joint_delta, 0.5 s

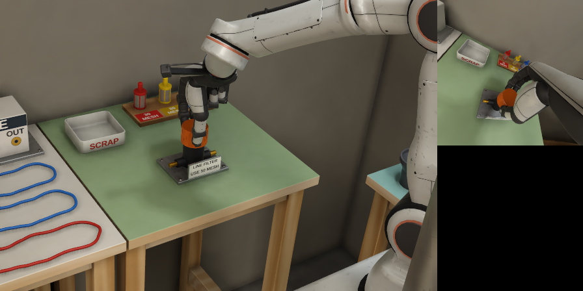R joints -20 3 118 -50 42 55, 597 123 98, -1 0 -100, 95 -32 -1, 47, tips 23 32 176, 33 99 178, 8 101 178, -15 61 79, -31 60 72. Torso joints 454. Camera -465 824 873, 68 -49 -54, -54 -84 8

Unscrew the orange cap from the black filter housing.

R530483521591425368485t498534490i498483496m500483495r500501500l501500500
